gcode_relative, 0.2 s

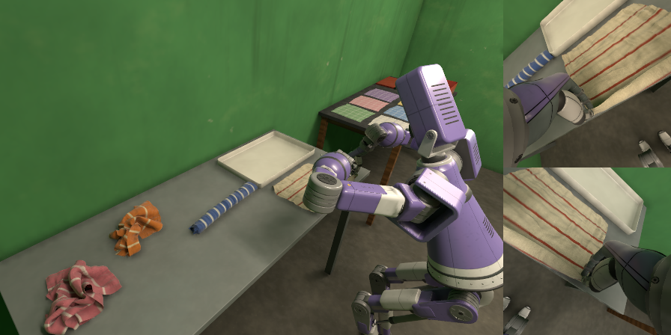R 391 -166 910, -32 0 -95, 95 0 -32, 0, tips 16 45 122, 21 57 124, 5 55 124, -13 53 122. L 391 129 912, -33 0 -94, -94 0 33, 0, tips 16 -42 123, 21 -57 125, 4 -56 125, -12 -51 122. Base. Camera 20 1061 1702, 53 -64 -56, -75 -66 5

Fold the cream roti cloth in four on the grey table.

T1 G91 G1 X-12.3 Y-0.4 Z-14.7 A0.0 B1.0 C-0.1 S0.0
T2 G91 G1 X-12.7 Y0.3 Z-14.6 A-0.2 B0.7 C0.0 S0.0
